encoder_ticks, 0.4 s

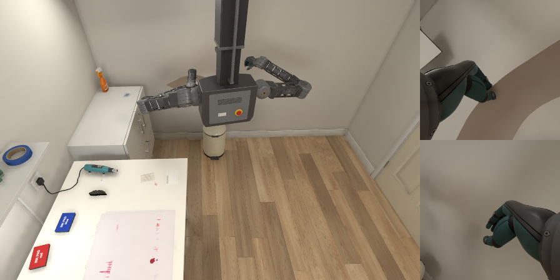R joints -4 78 13 134 46 -51 44, 520 -321 353, 48 6 -88, 87 13 48, 20, tips 15 29 124, 21 64 125, 4 64 125, -12 65 122. L joints 47 58 -67 139 151 64 -99, 522 122 331, 85 -11 -52, -50 16 -85, 0, tips 15 -38 125, 20 -50 125, 5 -51 127, -12 -47 122. Torso joints 323. Base. Camera -1215 363 1290, 70 -15 -69, -21 -98 0
2007,2938,2195,3577,2576,1462,2544,20,15,29,124,21,64,125,4,64,125,-12,65,122,2578,2704,1285,3630,3769,2776,923,0,15,-38,125,20,-50,125,5,-51,127,-12,-47,122,323,0,0,2048

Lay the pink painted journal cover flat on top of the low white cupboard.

2007,2939,2195,3577,2576,1462,2545,20,15,29,124,21,65,126,4,64,125,-12,65,122,2551,2801,1332,3621,3775,2835,972,0,16,-56,120,20,-39,122,5,-44,123,-12,-47,122,323,0,0,2048
